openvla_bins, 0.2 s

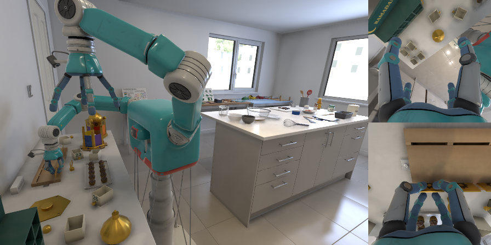R -674 253 965, -4 96 28, 31 -25 92, 19, tips 0 -17 123, 17 0 123, 0 15 124, -17 0 123. L -250 -45 476, -4 96 27, -55 -24 80, 126, tips 0 73 123, 73 0 123, 0 -73 123, -73 0 123. Base. Camera 577, 4 -96 -27

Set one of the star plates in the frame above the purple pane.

128 130 129 128 128 128 18 128 131 128 126 128 128 128 125 128 130 128 128 128 128 128 128 128 128 255 128 128 128 128 128 128 128 128 128 128 128 128 128 128 128
